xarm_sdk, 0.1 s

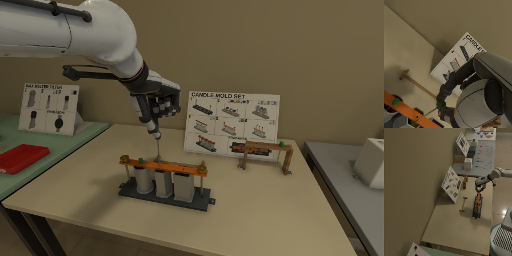R 496 88 255, 10 -7 -99, 95 31 8, 0, tips 19 51 175, 36 74 177, 9 65 88, -15 61 79, -31 59 72. Base. Camera 146 -242 495, 77 47 -44, 51 -86 -2
arm.set_servo_cartesian([496.4, 88.4, 255.5, 175.7, 5.5, 107.5])
arm.set_gripper_position(0)
arm.move_thumb(19.4, 51.2, 175.2)
arm.move_index(35.9, 74.3, 177.3)
arm.move_middle(9.1, 64.6, 88.5)
arm.move_ring(-14.7, 61.4, 79.0)
arm.move_little(-31.5, 59.3, 71.8)
base.move(0.0, 0.0, 0.0)

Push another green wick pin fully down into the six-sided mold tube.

arm.set_servo_cartesian([496.5, 88.6, 251.7, 175.6, 5.4, 107.5])
arm.set_gripper_position(3)
arm.move_thumb(29.6, 72.3, 168.2)
arm.move_index(27.8, 52.0, 166.4)
arm.move_middle(9.0, 64.1, 88.8)
arm.move_ring(-14.2, 60.8, 79.4)
arm.move_little(-30.8, 59.5, 72.1)
base.move(0.0, 0.1, 0.0)
